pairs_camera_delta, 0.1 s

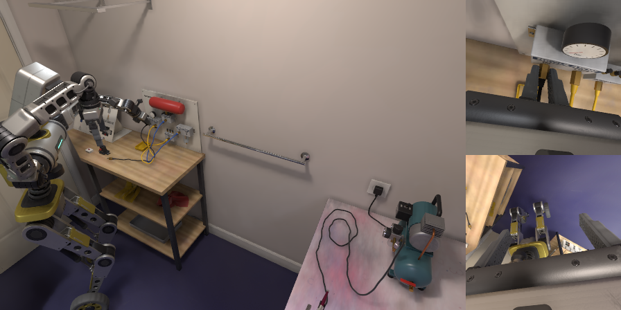R -503 -77 1040, 1 82 57, 28 55 -79, 110. L -560 -210 1790, 28 40 87, 87 28 -40, 16. Base. Camera 1784, -1 -82 -57

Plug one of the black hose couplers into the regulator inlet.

R: position x=+0 y=+0 z=+0 | L: position x=-1 y=+1 z=-1 grip=+15
